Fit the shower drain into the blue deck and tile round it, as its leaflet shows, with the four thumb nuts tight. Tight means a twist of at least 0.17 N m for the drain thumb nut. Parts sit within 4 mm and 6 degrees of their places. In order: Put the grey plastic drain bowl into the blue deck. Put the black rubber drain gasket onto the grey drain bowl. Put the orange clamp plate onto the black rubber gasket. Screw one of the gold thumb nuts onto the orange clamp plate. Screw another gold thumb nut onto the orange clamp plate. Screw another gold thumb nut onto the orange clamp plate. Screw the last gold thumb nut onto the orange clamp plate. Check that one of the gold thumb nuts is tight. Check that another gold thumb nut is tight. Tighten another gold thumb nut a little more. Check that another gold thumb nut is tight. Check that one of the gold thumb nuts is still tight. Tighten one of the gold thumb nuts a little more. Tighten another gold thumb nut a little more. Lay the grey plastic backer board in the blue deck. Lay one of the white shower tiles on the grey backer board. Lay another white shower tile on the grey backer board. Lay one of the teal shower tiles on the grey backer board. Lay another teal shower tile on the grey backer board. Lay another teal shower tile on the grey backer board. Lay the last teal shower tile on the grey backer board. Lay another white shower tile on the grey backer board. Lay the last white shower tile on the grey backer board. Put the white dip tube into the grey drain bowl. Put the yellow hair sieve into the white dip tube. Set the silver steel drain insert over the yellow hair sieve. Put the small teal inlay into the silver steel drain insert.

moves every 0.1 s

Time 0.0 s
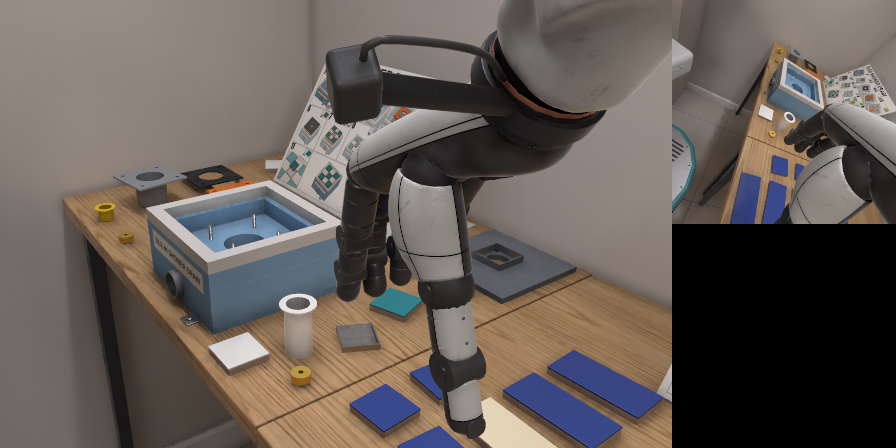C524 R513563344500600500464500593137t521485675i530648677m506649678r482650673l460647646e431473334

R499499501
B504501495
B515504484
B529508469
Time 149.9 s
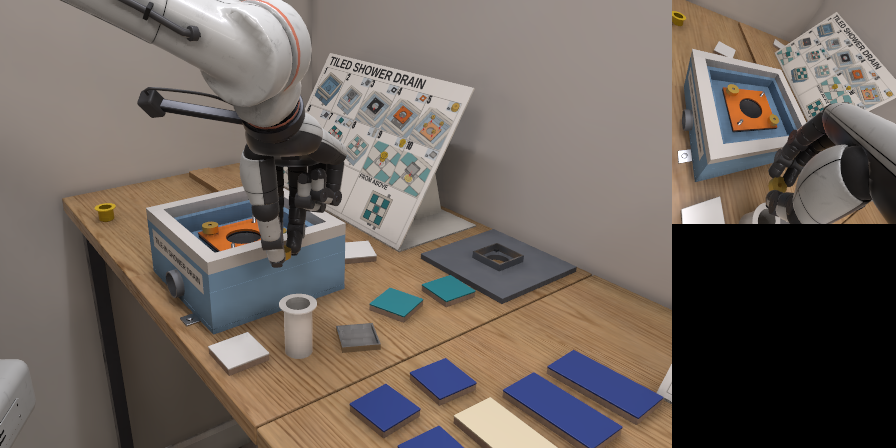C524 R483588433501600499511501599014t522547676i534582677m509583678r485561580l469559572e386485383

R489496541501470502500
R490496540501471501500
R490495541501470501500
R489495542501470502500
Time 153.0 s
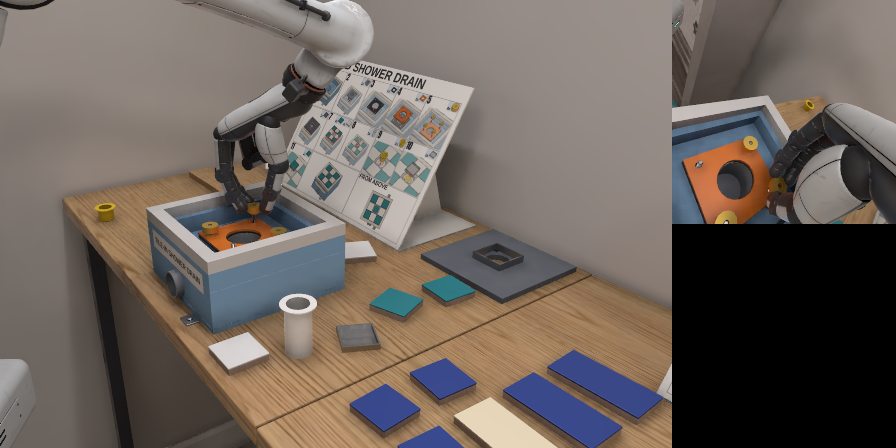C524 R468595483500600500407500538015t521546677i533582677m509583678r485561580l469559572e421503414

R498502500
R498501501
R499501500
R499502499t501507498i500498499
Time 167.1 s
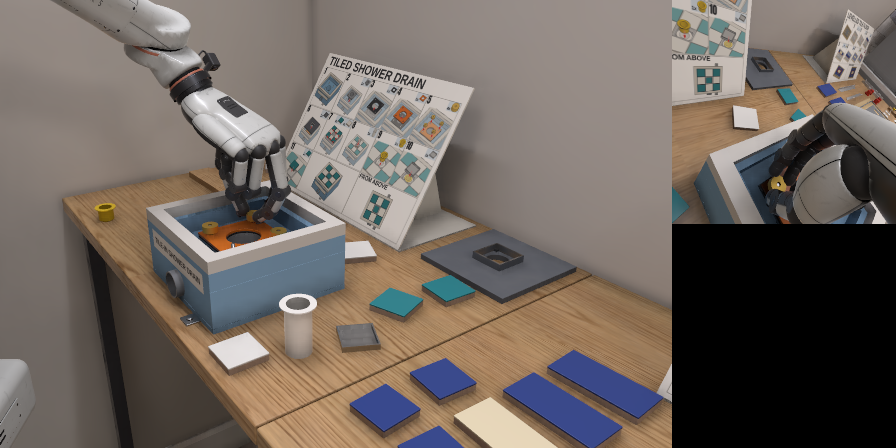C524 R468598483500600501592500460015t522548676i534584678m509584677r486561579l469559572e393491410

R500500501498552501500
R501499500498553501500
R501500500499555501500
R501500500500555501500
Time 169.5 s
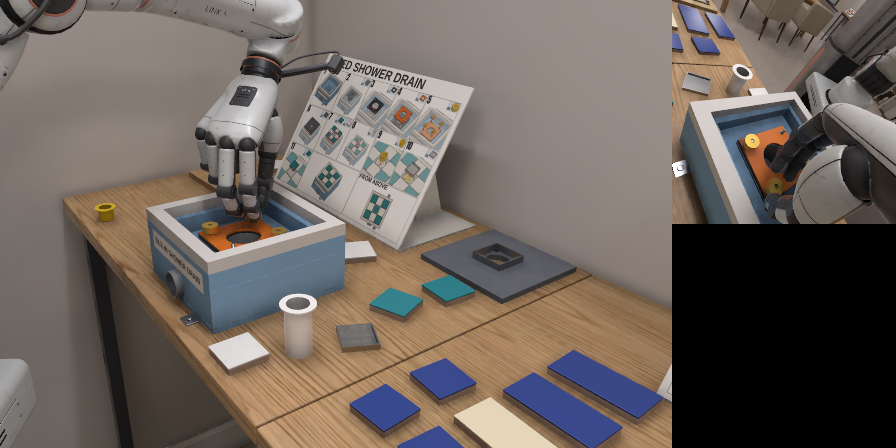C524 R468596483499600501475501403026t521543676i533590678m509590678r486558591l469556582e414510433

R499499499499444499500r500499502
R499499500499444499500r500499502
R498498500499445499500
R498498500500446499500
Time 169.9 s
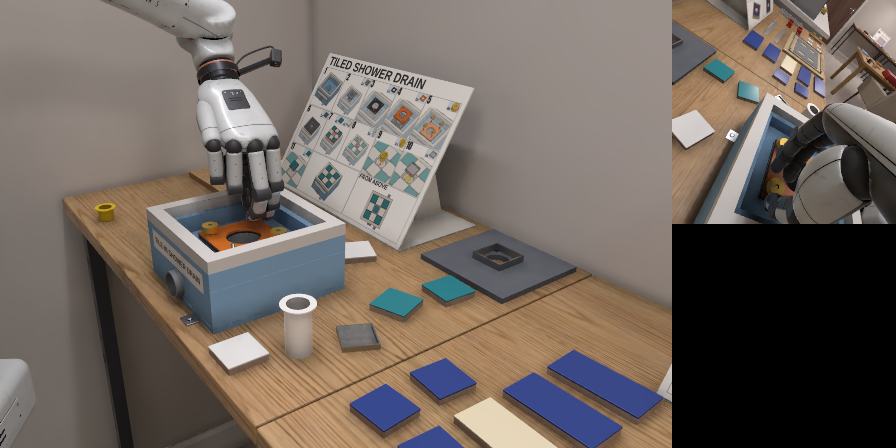C524 R468596483498600499555500417026t521543676i533590678m509590678r486557594l470556584e400497422

R498498499501448499500
R498498499501448499500
R498498499501450499500t500499500
R498498499501450499500
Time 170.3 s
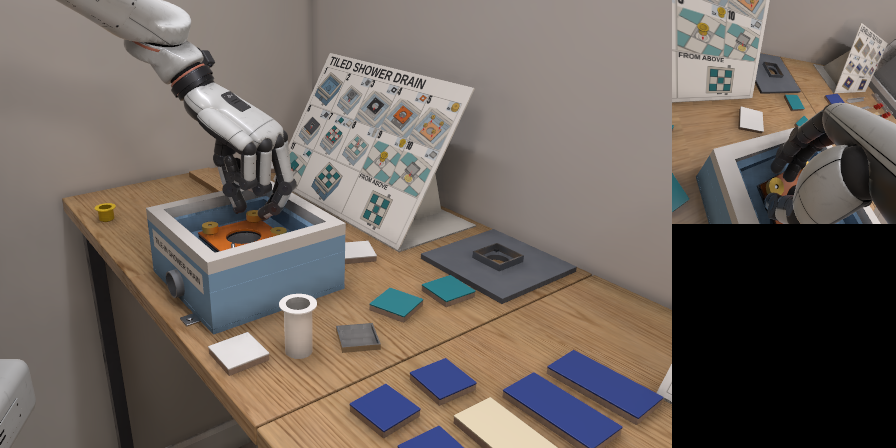C524 R468596483498600498595501470026t521543676i533590678m509590678r486557594l470556584e390488403

R498498499502453499500
R499498499502463499500
R499498499502474500500
R499499499502479500500
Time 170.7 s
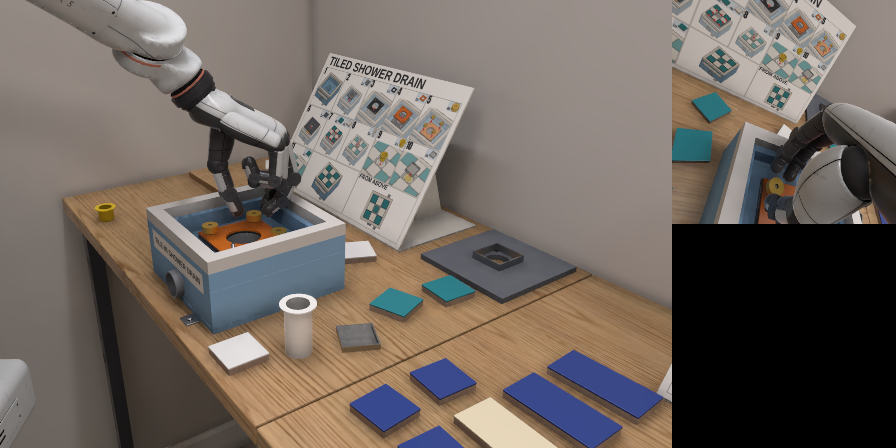C524 R468596483499600498594502535027t521542676i533590678m509590678r486557594l470556584e386486391

R500499500502480500500
R500499499501480500500
R500498499501481500500
R500499499501483500500
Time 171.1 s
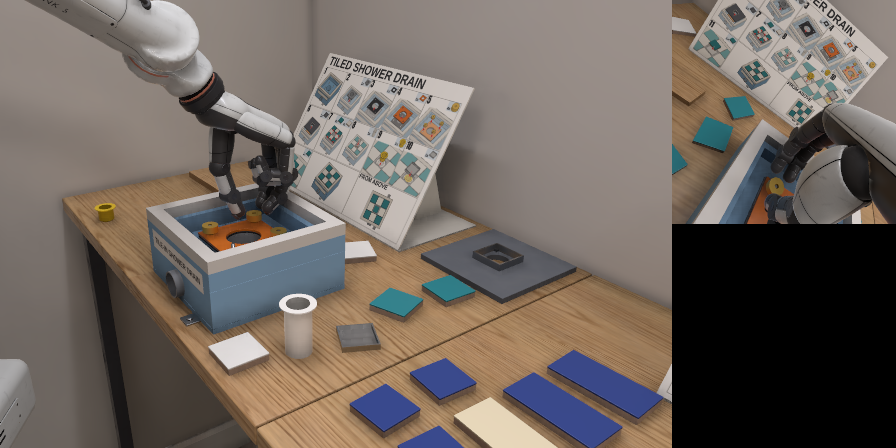C524 R467596483499600499579501561026t521542676i533590678m509589677r486557594l470556584e384486388

R501500500501484500500m500502501
R501500500501484500500
R500500500501484501500m500504501
R500500500500484501500
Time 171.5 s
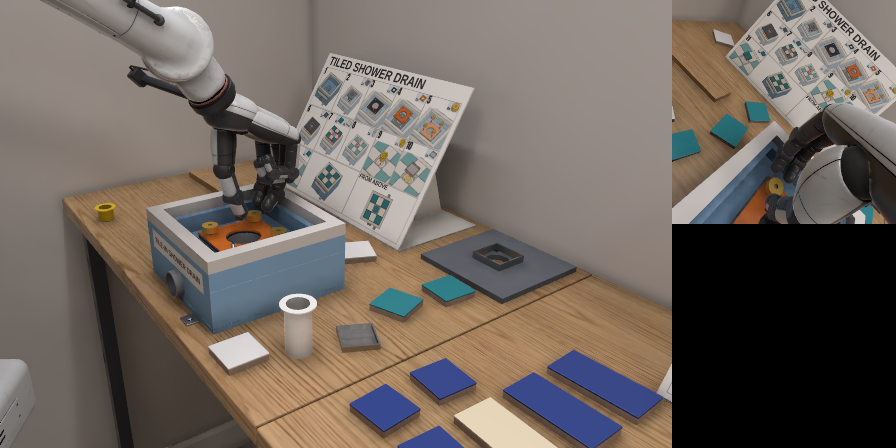C524 R468596483500600499561501579026t521542676i533590678m509588678r486557594l470556584e385486388

R501500500500484501500m500504501
R501500500501482501500m500505501
R500500500501480501500
R500500501501478501500
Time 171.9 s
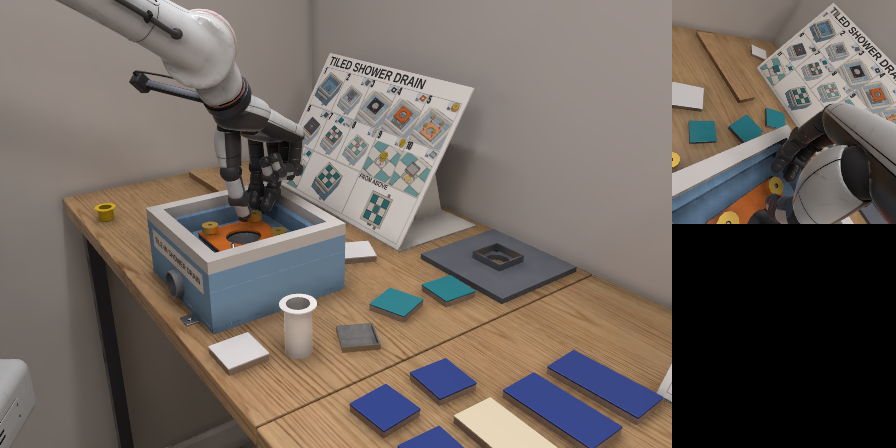C524 R468596483500600499538501593027t521542676i533590678m509590678r486557594l470556584e389486390

R500500501501477501500m500503501
R500500500500477501500
R500500499500473501500m500499500
R500500500500465501500m500498499
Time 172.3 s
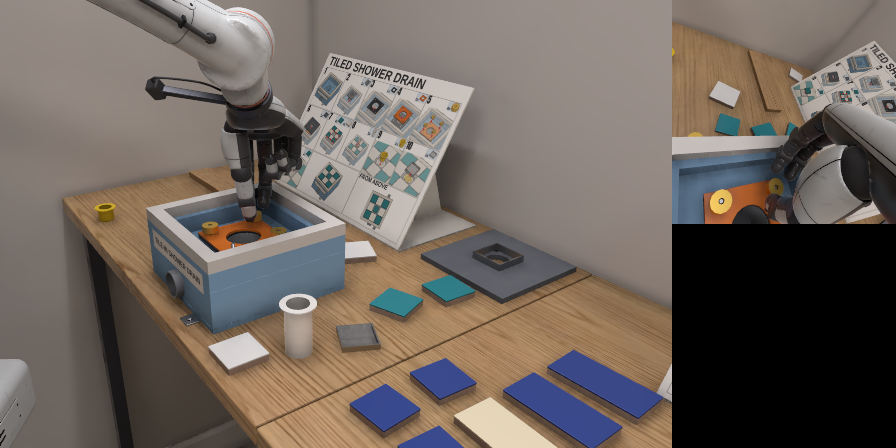C524 R468596483501600499502501600028t521542676i533590678m509593679r486557594l470556584e396488394

R500500500500459502500m500497499
R500500500500454502500
R501501499499452502500m500499500
R501503499499449502500
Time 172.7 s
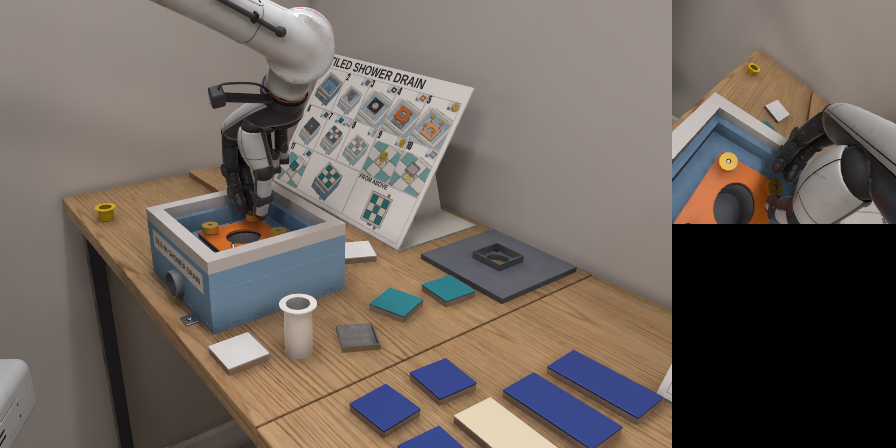C524 R468596483501600500447500585026t521542676i533590678m509589677r486557594l470556584e412494404

R500505500498449502500i500498500
R499506500498463502500t500505500i500494499m500497501
R499505501498483502500t500504501i500494500
R499503500t500504500i500494500m500497501
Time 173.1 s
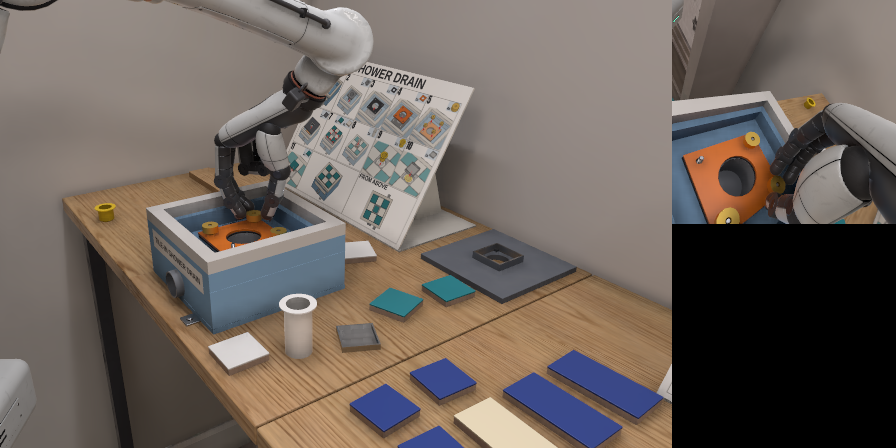C524 R468597483500600501407500537019t521546677i534586678m509585678r486557594l470556584e422503415

Rt500504500i500501500m500501500
Rt500502499i500498499m501500500
Rt501506498i499496498m500498499r500500498l500500499
Rt501509497i499493498m500495498r500500496l501500496
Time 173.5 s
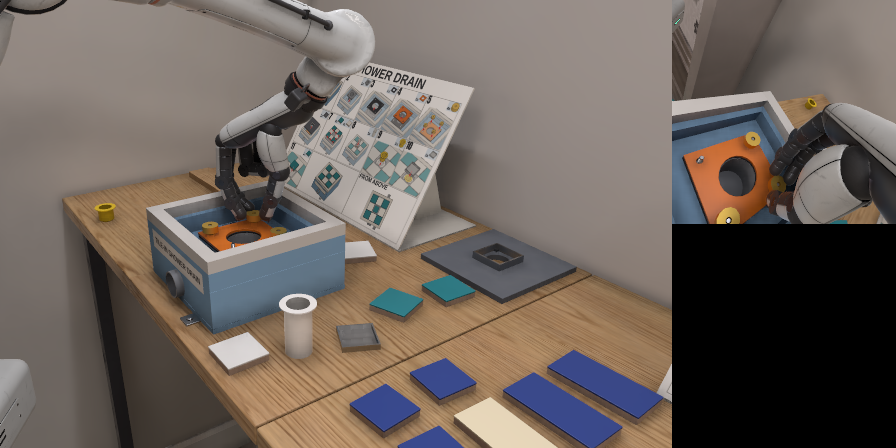C524 R468598483499600500407499538017t521547676i534585678m509585678r486557594l470556584e423504415

R498500499500513500500t501507499i499495499m500496499r500500496
R498500499500533499500t501507499m500497499r500500496l501501496
R498500499500547499500t501508498r500500496l501501496
R498501499500552499500t501509497i499495498m499497498r500500496
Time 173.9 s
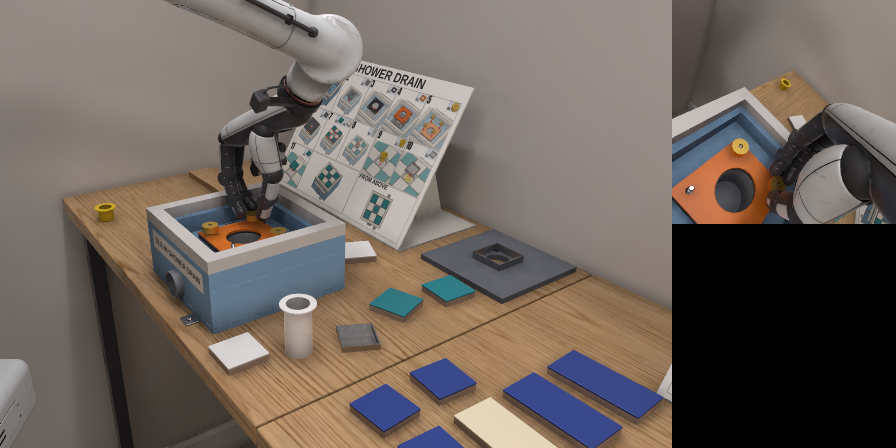C524 R468598483499600499430500572015t521548677i534584678m509583677r486557588l470556579e416497408

R498501499500551499500t501510497i499494498r499501496l500501497
R498500499500548498500r499501496l500501497
R498499499501543498500m500496499r499501496l500501497
R498499499501538498500t502510497r500501496l500501497
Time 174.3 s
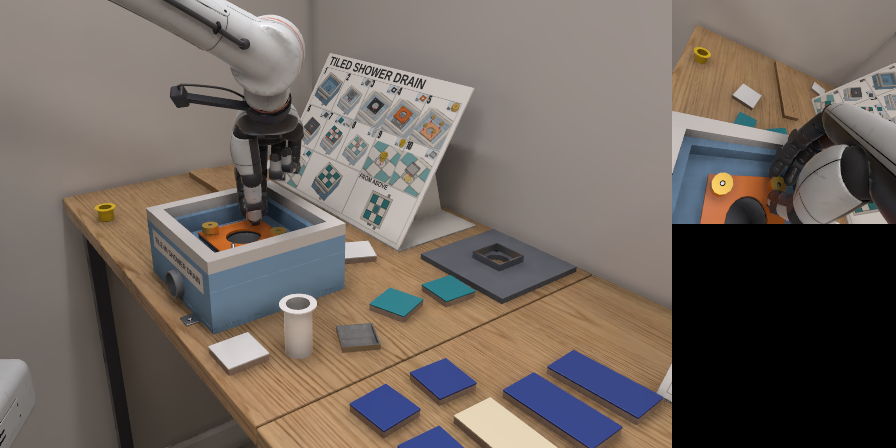C524 R468598483498600499494501600015t521548676i534584678m509583677r486558583l470558575e400489397

R498500499501529498500
R498500500501524498500
R498500500500522498500r500502498l500501499
R498500500500522499500
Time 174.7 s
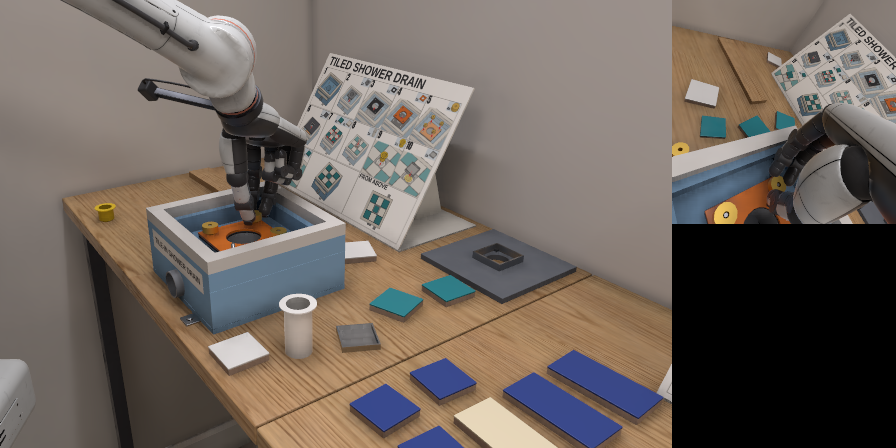C524 R468598483498600500529501596015t521548676i534584678m509583677r486558581l469558573e391486392

R498500500500521499500
R498500500500518499500r499502499
R499500500499516499500
R499500500499516500500
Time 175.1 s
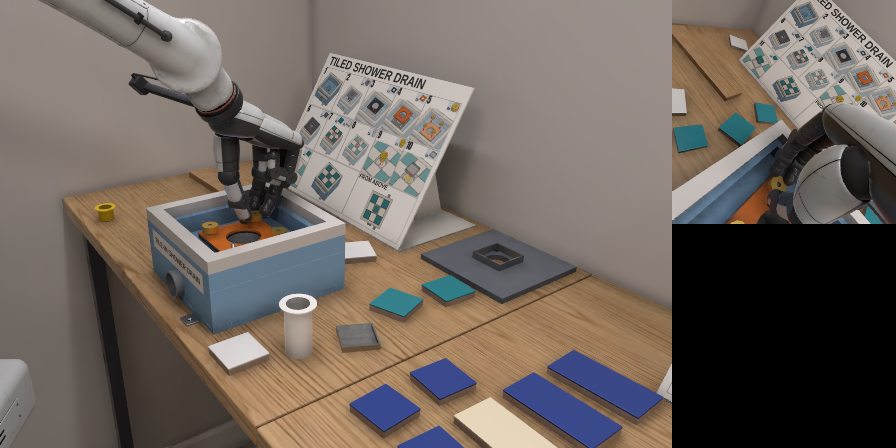C524 R468598483499600500558500581014t521548676i534584678m509583677r486561579l469559572e387486389

R499500500499516500500
R499501500500516500500
R499501501500516501500
R498500501499517501500
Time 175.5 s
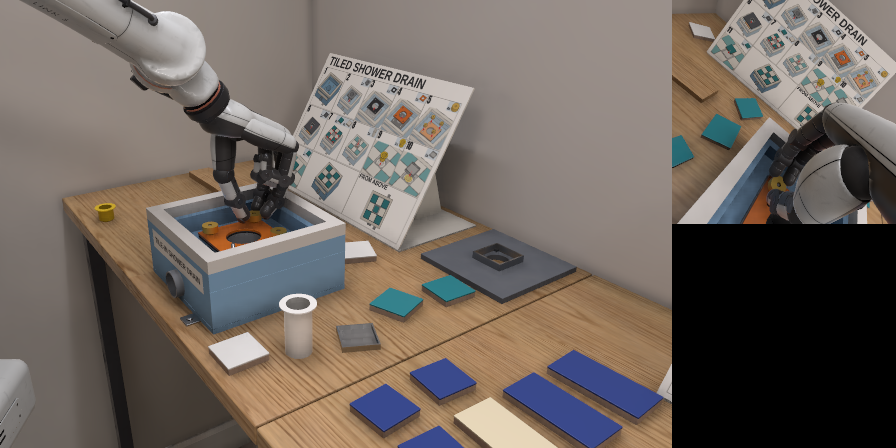C524 R468598483499600500576500565014t521548676i534583678m509583678r485561579l469559572e385486388

R498500501499518500500
R499500501499519500500
R499500501499520500500
R499500501499520500500
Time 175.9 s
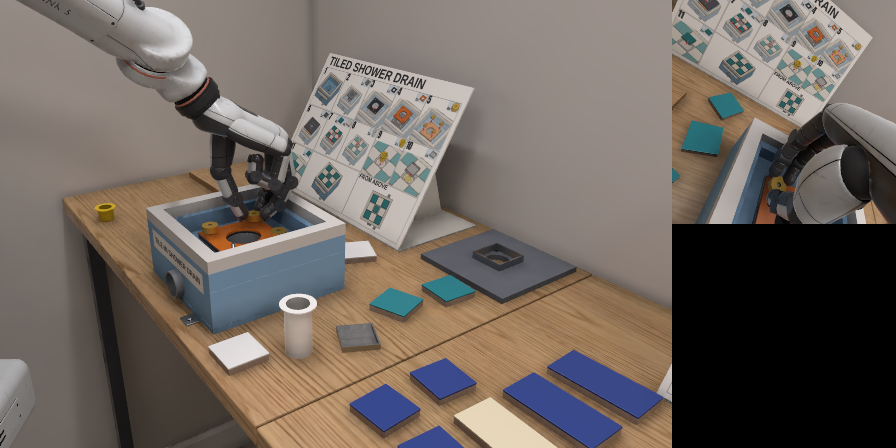C524 R468598483499600500591501541014t521549676i534583678m509584678r485561579l469559572e385486390

R499500501500521500500
R499500501500530500500
R499500501499541500500
R500501501498548500500
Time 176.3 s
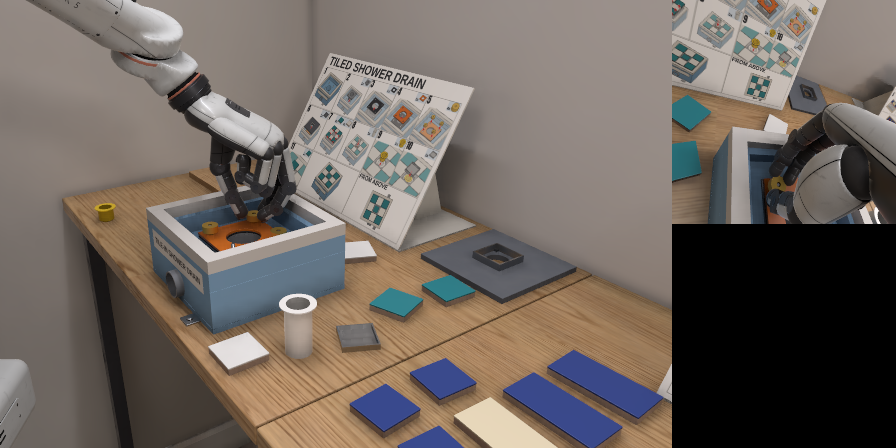C524 R468598483499600501600501507014t521549676i534584678m509584678r485561579l469559572e388487398

R500500501498551500500t503509498m500494498
R500500501499551500500
R500501501499552500500
R500501501499553501500
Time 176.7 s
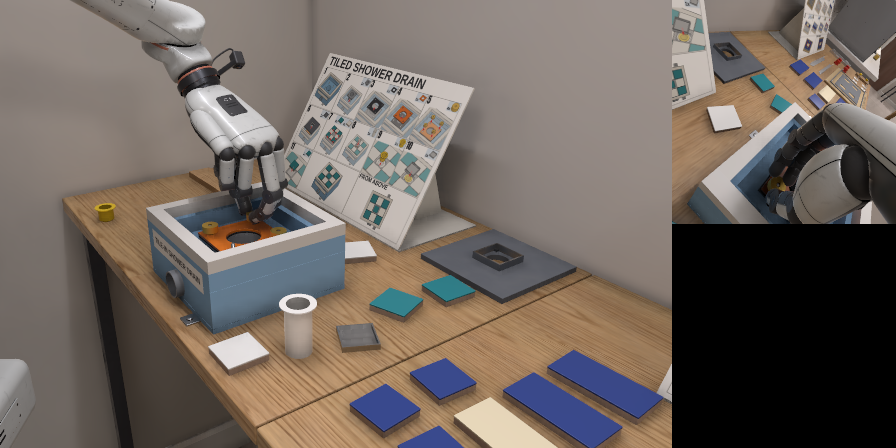C524 R468598483500600501577501436014t522548676i534583678m509583678r485561579l469559572e397494417

R501501501499555501500
R501501500499555501500
R501501500499556501500
R501501499500556501500
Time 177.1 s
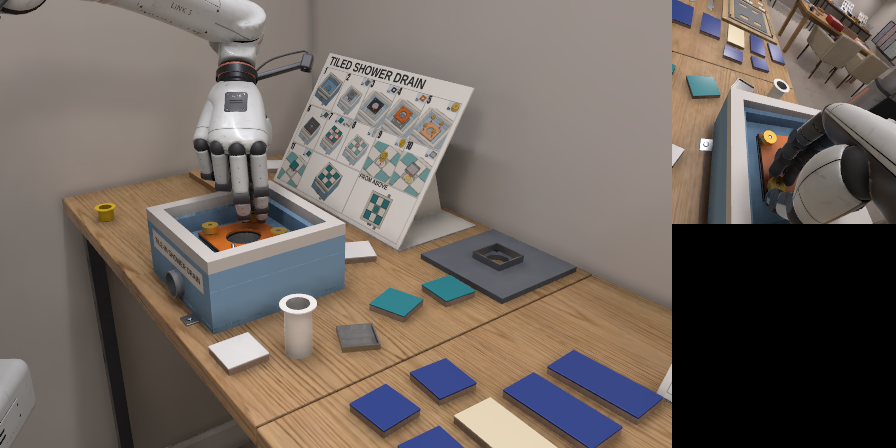C524 R468598483501600500505500400014t522549676i534584678m509583678r485561579l469559572e411508432

R500501499501556501500
R500501499501555501500
R500501499501550501500
R500500498501546501500t500508498i499495499m500496498
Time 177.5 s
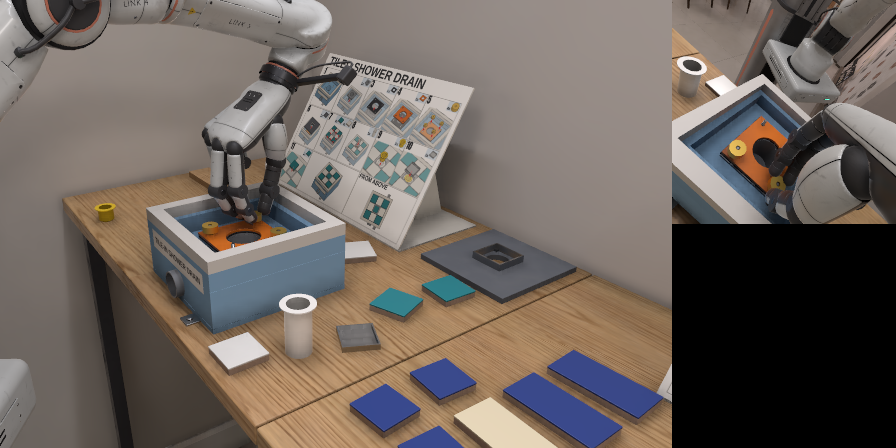C524 R468598483501600499424500435014t523549676i534584678m509583678r485561579l469559572e423515433

R500498499501532501500t500504499i500498499m500498499
R500496499t499500500i500501500m500501500
R500496499t501499500m500501500
Rt500498500i500502500m500502500
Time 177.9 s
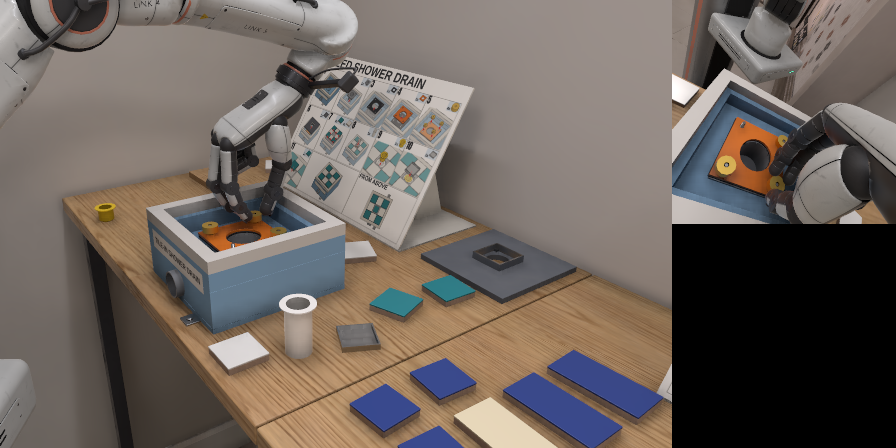C524 R468597483500600499409499458016t522548676i534585678m509584678r485561579l469559572e425515430

Rt501497500i500502500m500502500
Rt500496500i500504500m500504500
Rr500500501l500500501
Rm500503500r500499502l500500504
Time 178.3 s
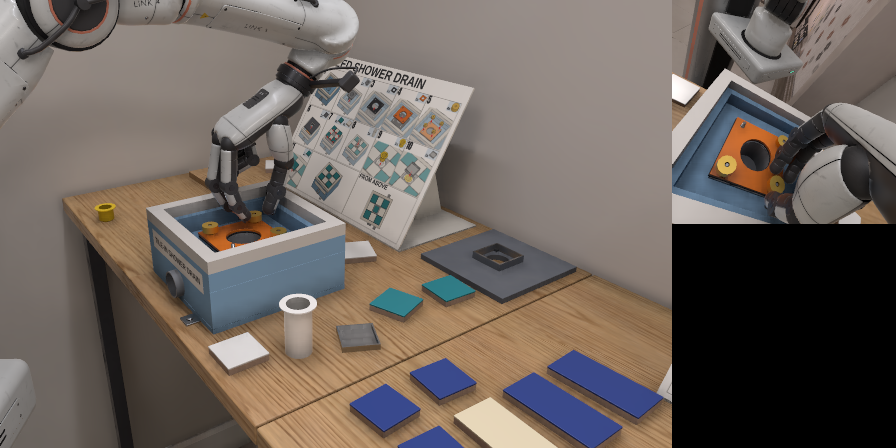C524 R469597483499600499409499458023t522544676i534589678m509588678r485561579l469559572e425515430

R498497499500488500500t499499500i500501500m500502500r500497509l501497507
R498495499500470500500r500498505l502495506
R498495500500459500500r500498509l501497506
R498498500500452500500r500499507l501499505
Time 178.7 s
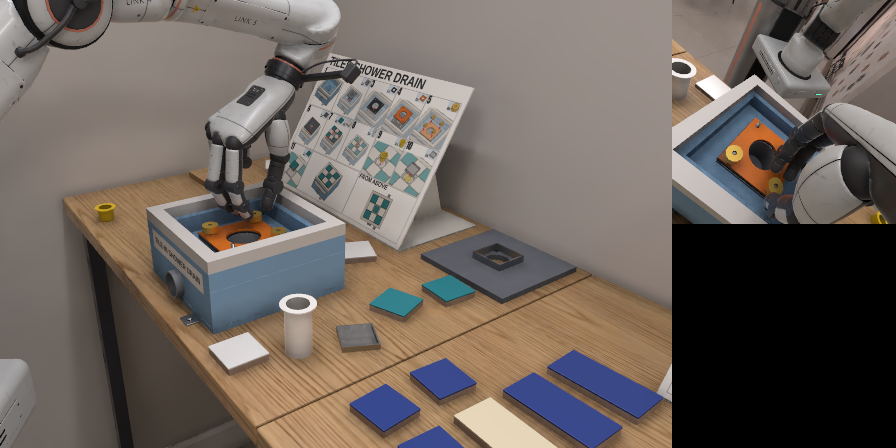C524 R468596483499600500431500428025t522544676i534590678m509590678r486558587l469555580e422515433

R498500499499446500500
R498500499499444499500
R498500500499443499500t500499500r500500501l501500501
R498499500499443499500
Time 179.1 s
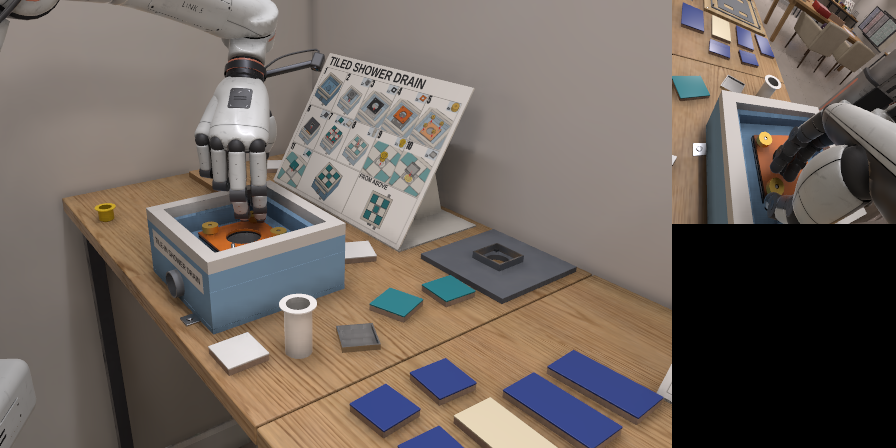C524 R468597483498600500506500400025t522543676i534590678m509590678r486557593l470555584e409506430

R498498500500444499500r500500501
R499498500500446499500
R499498500500447499500
R498498500501447499500
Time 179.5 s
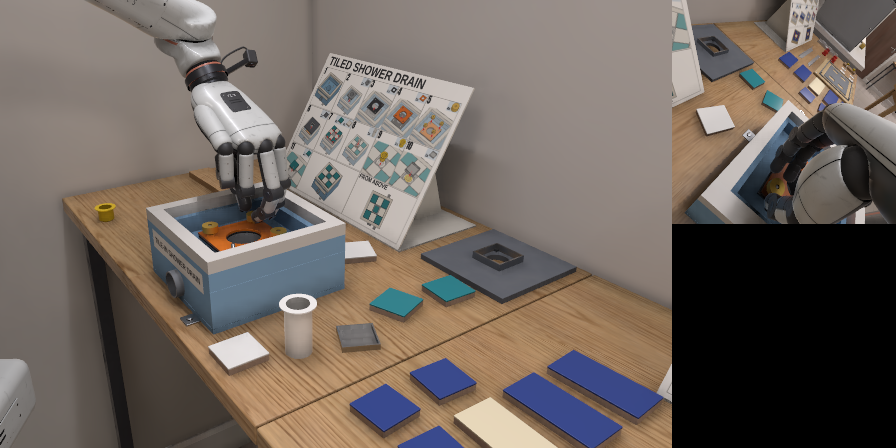C524 R468597483498600499577501436026t522543676i534590678m509590678r486557594l470555584e396494416

R497497499501448499500
R498498499501451499500
R498498499502451499500
R498498499502457499500
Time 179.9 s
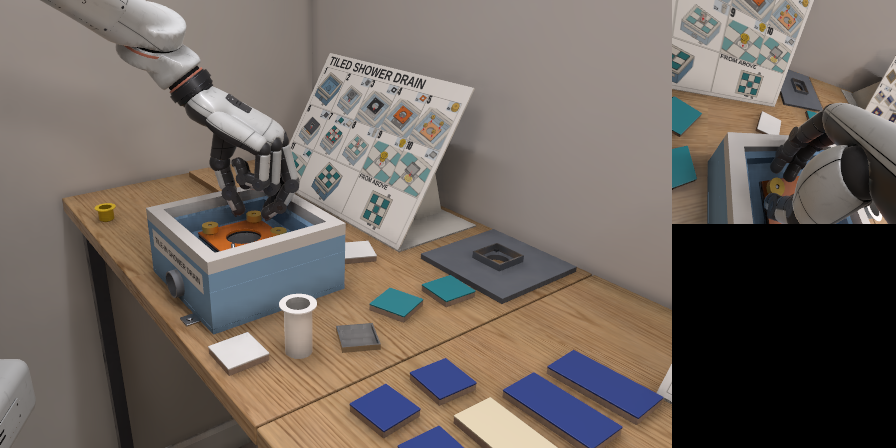C524 R468597483498600498600502506026t522543676i534590678m509590678r486557594l470555584e388487397

R499497499502469499500
R500498499502477500500
R500499499502480500500
R500499499501480500500
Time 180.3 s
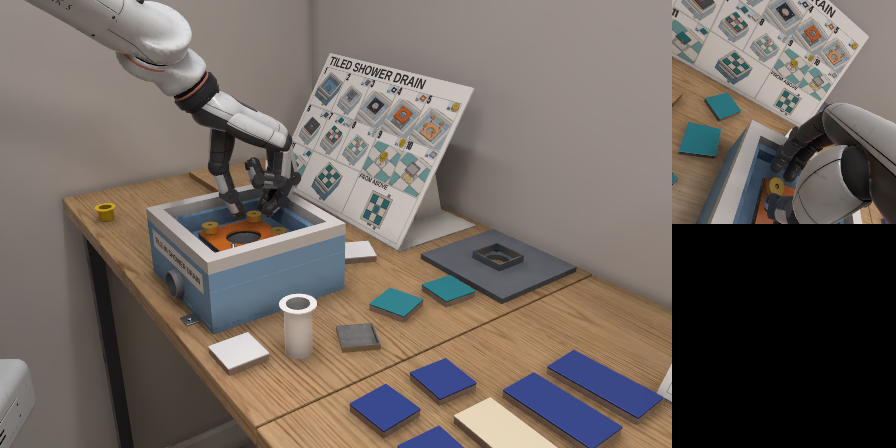C524 R468597483499600498589502546026t522543676i534590678m509589677r486557594l470555584e385486390

R500499500501481500500
R500499500501481500500m500502501
R500499500501483500500m500504501
R501499500501484500500
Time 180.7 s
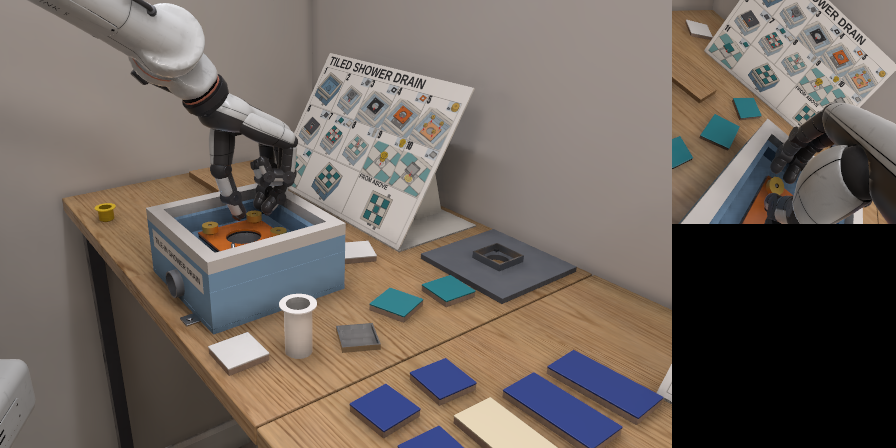C524 R468596483500600499573501569025t522543676i534590678m509587677r486557594l470555584e385486388

R501500500501484501500
R501500500501484501500m501506502
R500500501500484501500
R500500501500483501500m501507502
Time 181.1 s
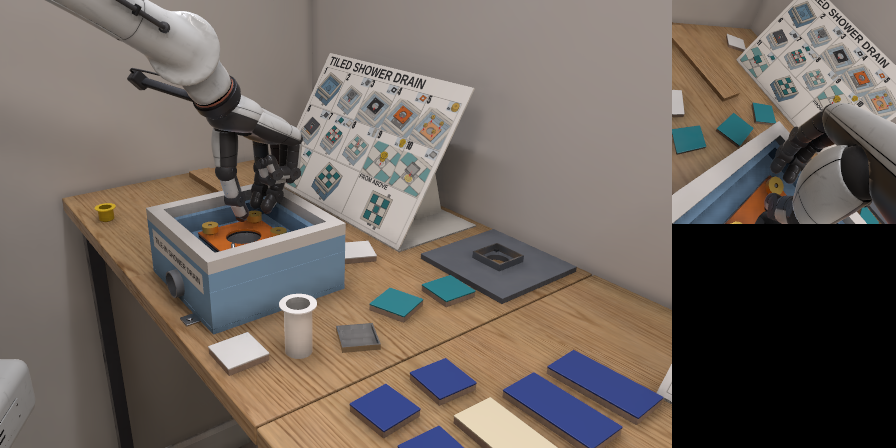C524 R468596483500600499555501584025t522543676i534590678m509588677r486557594l470555584e386486389

R501500501500481501500m500507502
R501501501501479501500
R500500501501478501500
R500500501501478501500
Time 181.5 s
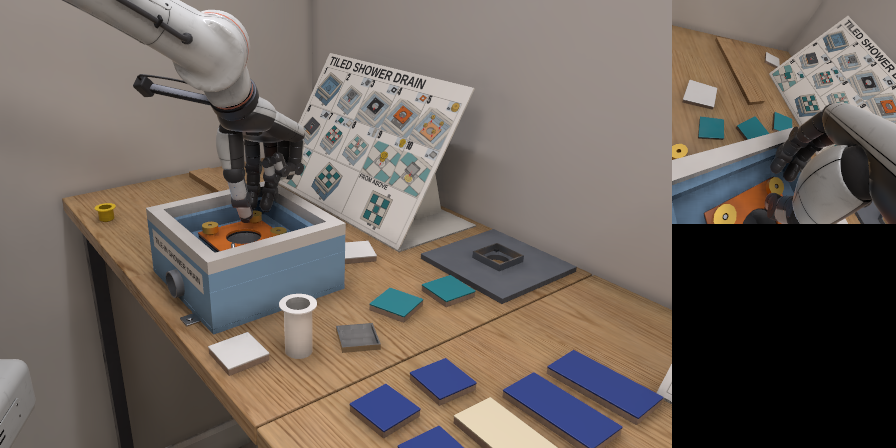C524 R468596483500600499526501596027t522543676i534590678m509592678r486557594l470555584e391486392

R500500501500476501500
R500500500500469501500m500500501
R500500499500462502500m500497499
R500500499500457502500m500496499
